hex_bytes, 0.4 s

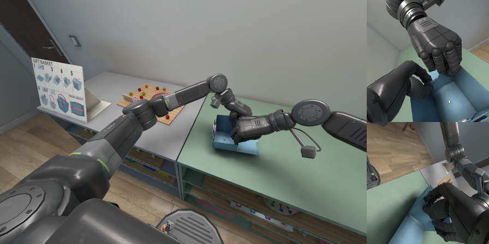R 208 406 281, -8 96 25, -99 -10 5, 0, tips 16 40 124, 26 51 125, 6 49 124, -10 43 56, -22 42 51. L 233 414 348, 13 98 -14, -92 17 35, 0, tips 15 -36 123, 22 -49 124, 7 -48 123, -9 -40 60, -21 -39 54. Base. Head 22 44. Camera 510, -1 73 69, 100 2 0

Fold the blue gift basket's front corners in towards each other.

7F880280380C7B9964FFF8206AE89A8558DC86D80B85682C8008008008008008008028067FF800800800FFF8008008008008008008008008007FB7FB7F07FD7F97EE800800800800800
